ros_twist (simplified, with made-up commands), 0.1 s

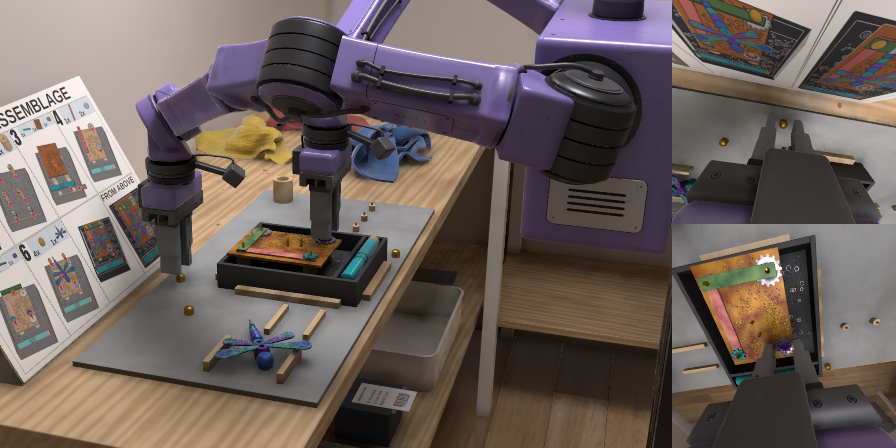R 424 8 75, 1 0 -100, 1 -100 0, 28. L 609 117 39, 0 0 -100, 2 -100 0, 24. Base. Camera 11 1278 597, 28 -89 -36, -95 -30 1

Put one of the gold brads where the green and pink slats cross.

right_twist: {linear: {x: -0.058, y: -0.050, z: 0.059}, angular: {x: 0.01, y: 0.02, z: 0.37}}
right_gripper: {position: 0.028}
left_twist: {linear: {x: -0.007, y: 0.001, z: -0.037}, angular: {x: 0.00, y: 0.00, z: 0.00}}
left_gripper: {position: 0.024}
cmd_vel: {linear: {x: 0.000, y: 0.000}, angular: {z: 0.00}}
